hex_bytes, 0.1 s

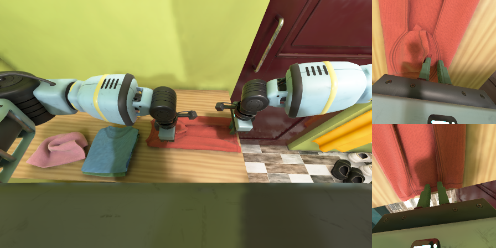R 201 460 282, 1 100 6, 3 -7 100, 18. L -61 454 245, -1 100 7, -3 7 -100, 18. Base. Head 0 56. Camera 484, 0 83 56, 100 0 0

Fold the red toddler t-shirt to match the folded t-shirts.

8047D57EA841801800D658008377E87BF801801D5B800800800800800
